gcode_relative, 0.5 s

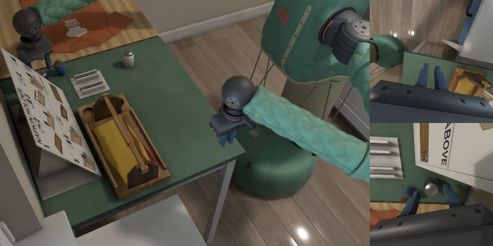R 1056 -264 84, 0 0 -100, 96 27 0, 58. L 654 357 183, 1 -1 -100, 100 1 1, 16. Base. Camera 1145 902 1129, -34 -54 -77, -88 46 6

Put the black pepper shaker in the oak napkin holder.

T1 G91 G1 X-0.6 Y-0.3 Z-28.9
